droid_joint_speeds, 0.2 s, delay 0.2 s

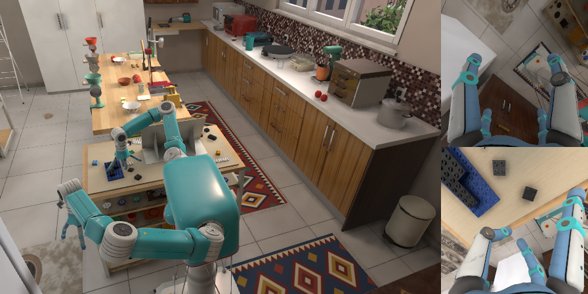R joints 65 119 -71 121 -75 73 95, 310 -515 140, 1 -2 -100, -23 97 -2, 16, tips 0 -15 123, 95 0 110, 0 14 123, -92 0 112. L joints 117 32 -83 74 -65 92 -24, 483 34 268, 0 1 -100, 0 -100 -1, 126, tips 0 73 123, 73 0 123, 0 -73 123, -73 0 123. Torso joints 341. Base. Camera 265 915 1202, -29 -78 -56, -94 33 4

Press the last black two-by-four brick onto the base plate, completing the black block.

[0.00, 0.00, 0.00, 0.00, 0.00, 0.00, 0.00, 0.87, 0.000, 0.000, 0.000, 0.000, 0.000, 0.000, 0.000, 0.000, 0.000, 0.000, 0.000, 0.000, 0.00, 0.00, 0.00, 0.00, 0.00, 0.00, 0.00, 0.00, 0.000, 0.000, 0.000, 0.000, 0.000, 0.000, 0.000, 0.000, 0.000, 0.000, 0.000, 0.000, 0.000, 0.000, 0.000, 0.00]
